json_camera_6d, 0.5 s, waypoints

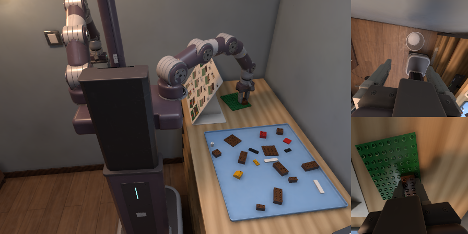R 410 -104 1507, 4 78 62, 94 -24 24, 30. L -438 -263 1482, 4 79 62, 100 -6 1, 94. Base. Camera 886, -4 -79 -62
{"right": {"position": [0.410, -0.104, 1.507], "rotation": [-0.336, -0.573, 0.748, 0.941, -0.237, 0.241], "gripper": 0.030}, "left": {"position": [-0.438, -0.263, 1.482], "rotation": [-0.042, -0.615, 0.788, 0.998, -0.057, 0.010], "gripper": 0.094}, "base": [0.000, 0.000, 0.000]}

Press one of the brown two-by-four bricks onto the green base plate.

{"right": {"position": [0.410, -0.102, 1.508], "rotation": [-0.339, -0.569, 0.749, 0.940, -0.231, 0.250], "gripper": 0.041}, "left": {"position": [-0.436, -0.264, 1.483], "rotation": [-0.042, -0.614, 0.788, 0.998, -0.055, 0.011], "gripper": 0.094}, "base": [0.000, 0.000, 0.001]}
